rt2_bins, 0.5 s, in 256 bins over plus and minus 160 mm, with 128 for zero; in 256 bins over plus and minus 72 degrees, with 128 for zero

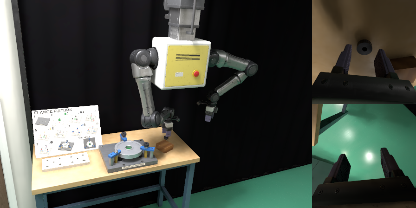R 93 -354 176, 0 0 -100, 64 -76 0, 66. L 200 -63 38, -1 0 -100, -100 0 1, 50. Base. Camera -1324 753 945, 84 -39 -37, -40 -92 7

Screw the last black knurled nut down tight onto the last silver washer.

0 128 128 128 128 128 128 77 128 128 106 128 127 128 120 128 128 128
